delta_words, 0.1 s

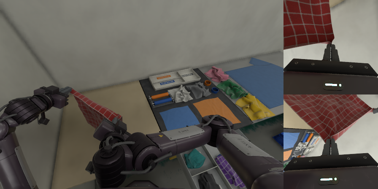R -100 412 222, -16 57 81, -77 -58 26, 2. L -355 413 393, 11 44 89, -94 -24 23, 2. Base. Head 0 49. Camera 1591, 0 75 66, 100 0 0

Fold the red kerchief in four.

R left 1 near 1 open 1 L near 1 tipaway 0 open 1 B500500500
